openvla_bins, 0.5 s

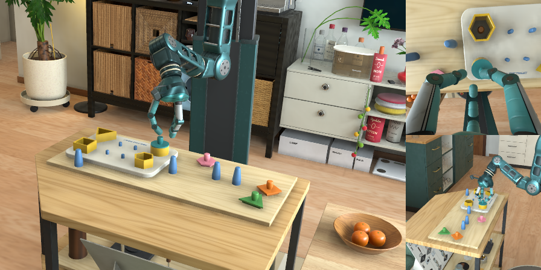R -101 -13 1462, -11 95 28, -56 -29 78, 30, tips 0 -23 152, 20 12 152, -20 11 152. Base. Camera 647, 7 -92 -38

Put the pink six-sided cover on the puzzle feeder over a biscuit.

187 137 123 95 99 122 51 128 128 128 128 128 128 128 128 128 128 128 128
